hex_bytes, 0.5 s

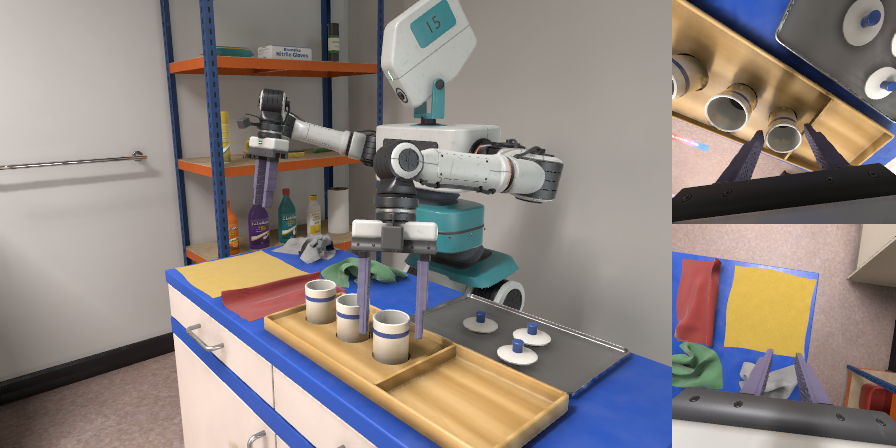R -196 248 1263, -13 99 -11, -60 0 80, 40. L 81 340 701, -6 97 -25, 98 0 -22, 74. Base. Camera 404, 0 24 97, 100 1 0

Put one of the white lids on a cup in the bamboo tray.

800800800800800800B087F981C6138097FC81965C800800800
